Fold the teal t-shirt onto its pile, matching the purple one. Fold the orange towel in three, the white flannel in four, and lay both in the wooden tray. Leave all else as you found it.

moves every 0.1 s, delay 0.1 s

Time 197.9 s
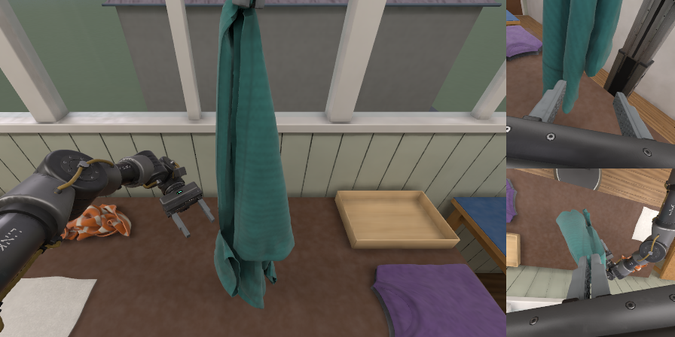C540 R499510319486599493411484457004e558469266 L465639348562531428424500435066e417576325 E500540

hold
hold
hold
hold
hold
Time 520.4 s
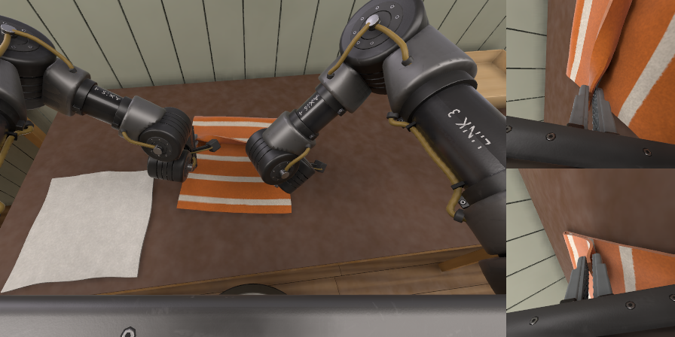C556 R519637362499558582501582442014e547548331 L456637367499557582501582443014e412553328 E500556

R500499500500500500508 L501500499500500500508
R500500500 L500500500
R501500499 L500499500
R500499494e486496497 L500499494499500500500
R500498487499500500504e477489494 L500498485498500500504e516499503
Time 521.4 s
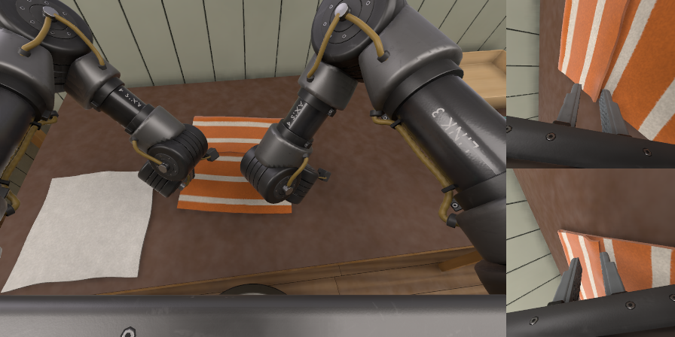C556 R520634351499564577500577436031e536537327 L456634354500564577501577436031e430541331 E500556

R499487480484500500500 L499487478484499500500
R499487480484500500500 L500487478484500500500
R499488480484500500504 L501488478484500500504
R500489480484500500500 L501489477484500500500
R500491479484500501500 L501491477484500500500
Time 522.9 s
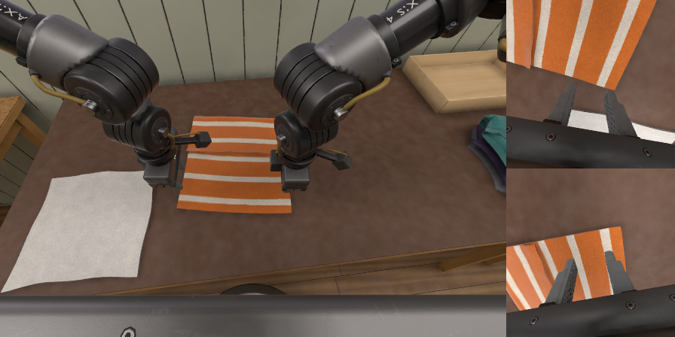C556 R520623321500599515502515401042e567519327 L457623323500599515501515401040e407520321 E500556

R500500499
hold
hold
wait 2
R500504497499500500500 L499505498499500500500
R500510495498500500503e497506502 L499510495498500500503
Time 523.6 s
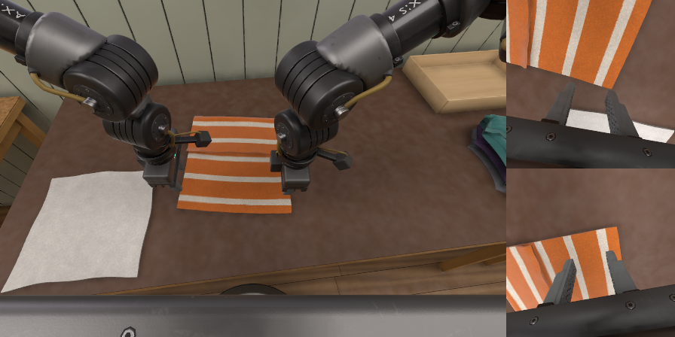C556 R520623321500599514502514401042e568520327 L457623323500599514501514401042e407520321 E500556

R500516493496500500500 L499516493496500500500
R499520492495500500505 L499519493495500500505
R500522492495500500500 L499522493495500500500
R500522493495500500500 L499522494495500500500
R500521496496500500500 L500522496496500500500
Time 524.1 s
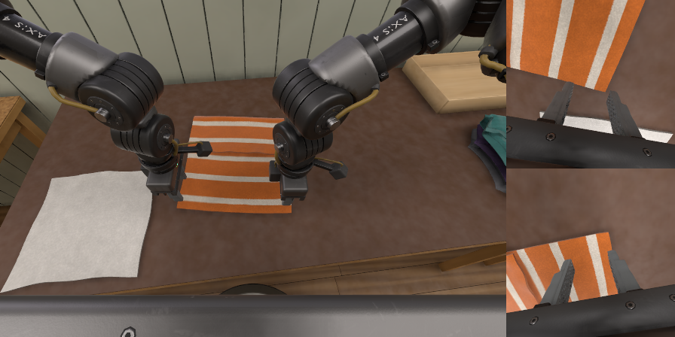C556 R520632317500600506502506400047e567528330 L456632319500600506501506400047e407529324 E500556

R500522497496500500500 L500522498496500500500
R500520498497500500500 L500520498497500500500
R500517499498500500500 L500517499498500500500
R500513500499500500500 L500513499499500500500e503509503
R500509499499500500500 L500509499499500500500
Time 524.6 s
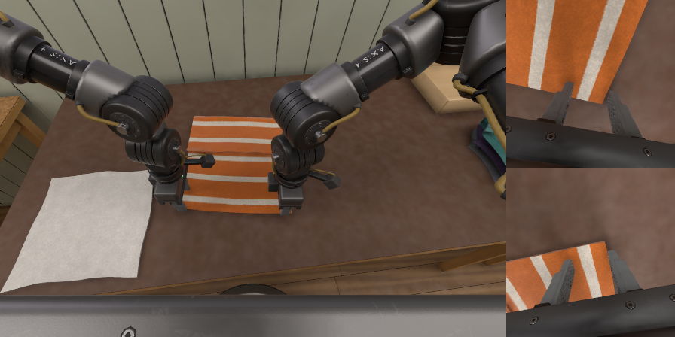C556 R520642316500600501502501400047e567537332 L456642318500600501501501400047e407538326 E500556

R500505500
L500503500
hold
hold
R501503500499500500495 L500503500499500500495
hold
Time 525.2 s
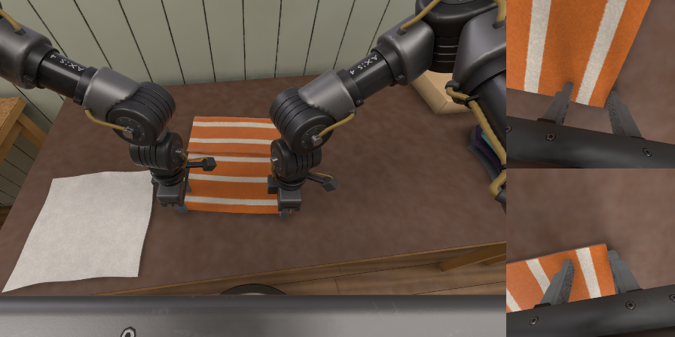C556 R520644317500600501502501400047e567539333 L456644319500600500501500400047e407538326 E500556

L500503501
R500503500 L500503501500500500500
R500503500500500500494 L500503500500500500494
L500503501
R501503501499500500495 L499503501499500500495
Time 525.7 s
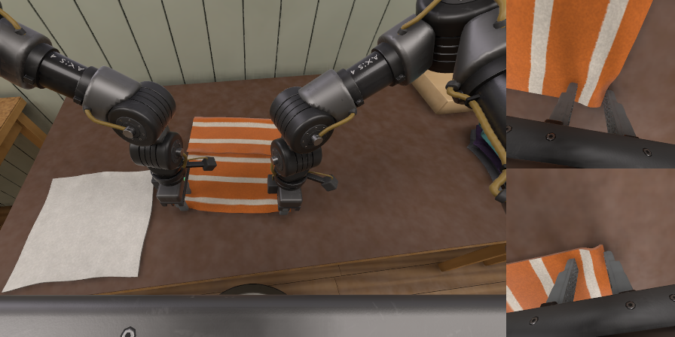C556 R520644317500600501502501400037e567539333 L456644319500600501501501400037e408538326 E500556

hold
R501503501499500500494 L499503501500500500494
R501503502 L499503502
R500503502500500500494 L499504502500500500494
hold
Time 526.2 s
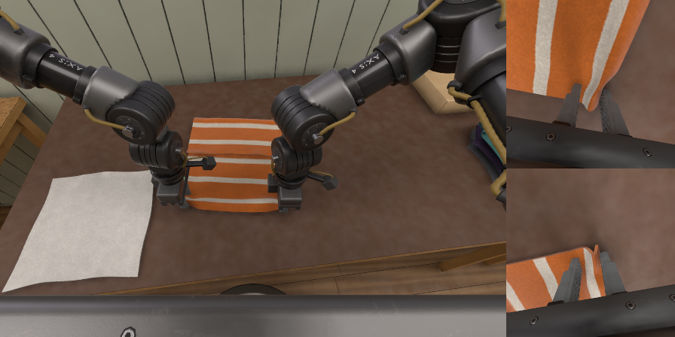C556 R520644317500600500502500400021e567539333 L456644319500600501501501400021e407539326 E500556

R500503501 L499503501
R500503502500500500495 L499503502499500500494
hold
R501503501 L500503502
hold
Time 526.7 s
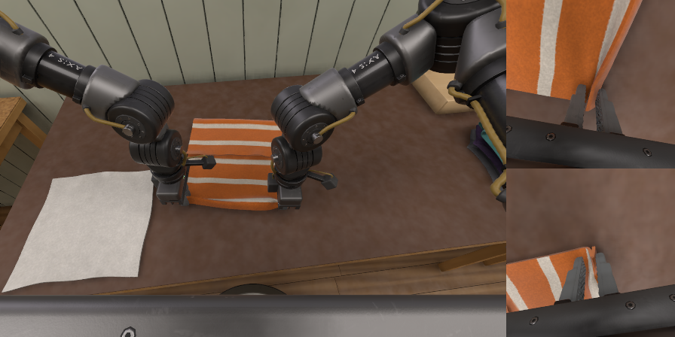C556 R520644318500600500502500400016e567539333 L456644320501600500501500400015e407539326 E500556

R501503501499500499494 L500503502500500501495
R501503502
R500503502500500500500
hold
R501503501500500500496 L499503502500500500496
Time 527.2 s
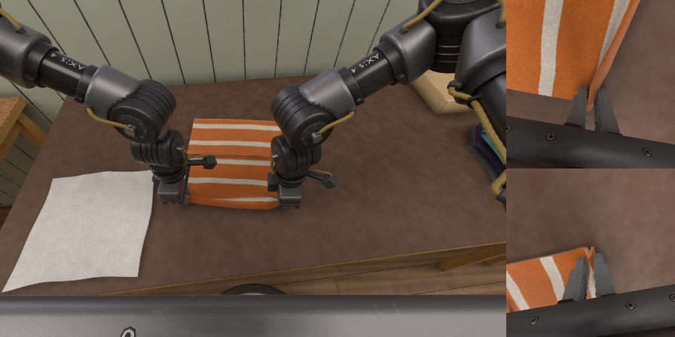C556 R520644318500600500502500400011e568539333 L456644320500600500501500400012e407538327 E500556

hold
R501503502
hold
L499503502
hold
L499503503
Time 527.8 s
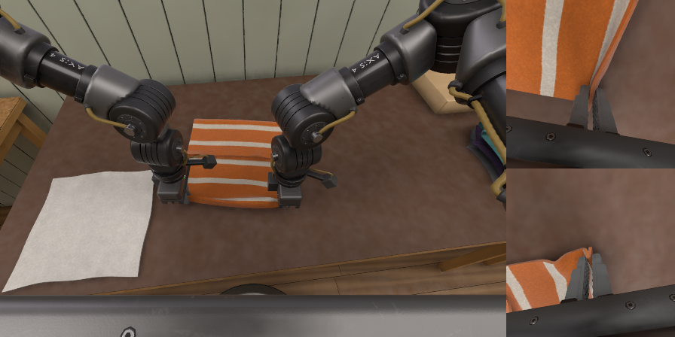C556 R520644318500600500502500400007e568539333 L456644320500600500501500400008e407538326 E500556

hold
hold
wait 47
R500498502e499495499 L499498502
R500492503499500500500e501490498 L499492503499500500500
R500485504498500500500e503485497 L499486504
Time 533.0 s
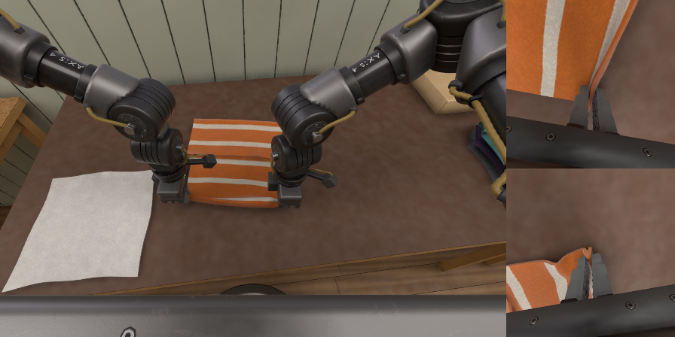C556 R520643318500600500502500400006e568537332 L456643321500600500501500400007e407537326 E500556

R500480505498500500500 L500480505498500500500
R500479506498500500500 L500479506498500500495
R500480508497500500500 L500480507497500500500
R500481509496500500500 L500481509496500500500
R500482510496500499500 L499482511496499500500
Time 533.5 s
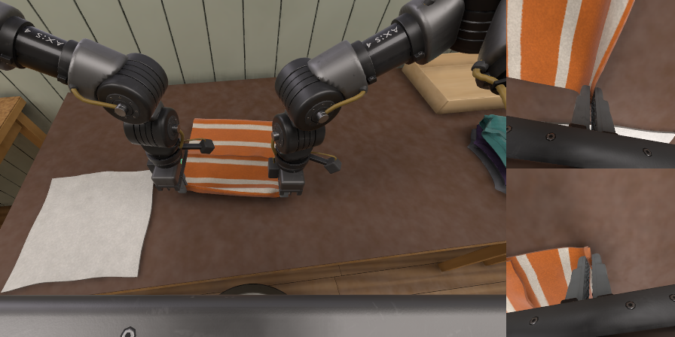C556 R520633322500600496502496400006e571529330 L456633324500600496501496400004e405529323 E500556

R500483512496500500500 L499483513496500500500
R500484513496500500500 L500485514496500500500
R501487514496500500500 L500486515496500501500
R500489513496500500500 L500489514496500501500
R500492511 L500492511497500500500
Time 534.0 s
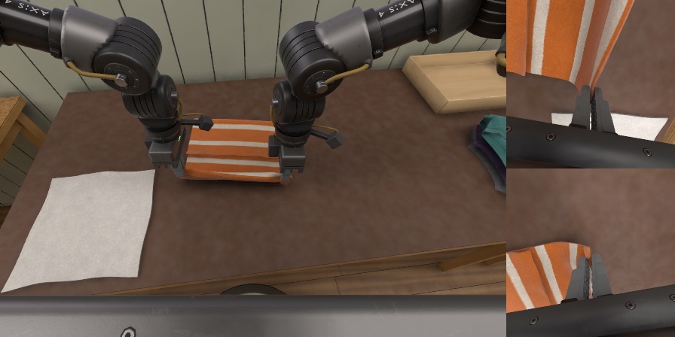C556 R520625328500599488502488401006e573525329 L456625330500599489501489401004e405525322 E500556

R500495508498500499500 L500495508498500500500
L500497503
R500499501 L500499501
hold
hold
L500500500499500500500
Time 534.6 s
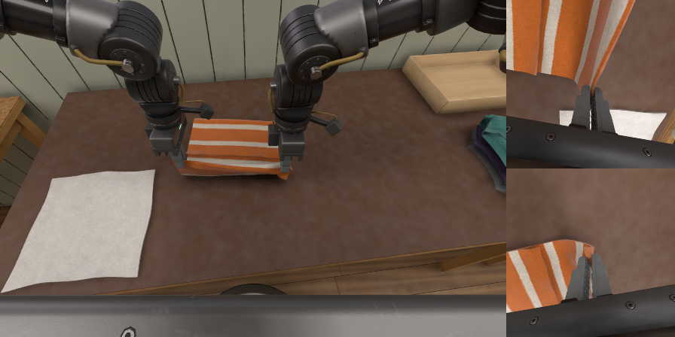C556 R520623331501599486501486401006e572524328 L456623333500599487501487401004e406524322 E500556

hold
hold
B504500500
L500500499 B515500500
B530500500
